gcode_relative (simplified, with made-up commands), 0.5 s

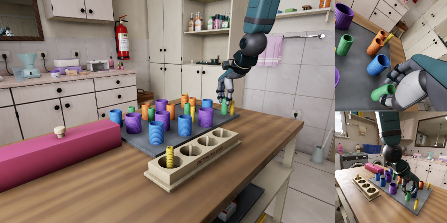R 555 -239 76, 0 0 -100, 89 -46 0, 19, tips 15 28 124, 24 62 125, 6 63 126. Camera 138 417 274, 72 -62 -30, -66 -75 -2

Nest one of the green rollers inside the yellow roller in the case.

G91 G1 X-15.0 Y47.5 Z63.2 A-0.2 B-0.3 C4.0 S3.7
M100 (thumb) 0.6 2.8 -1.0
M100 (index) -0.4 -1.7 -1.4
M100 (middle) 0.1 -1.4 0.0
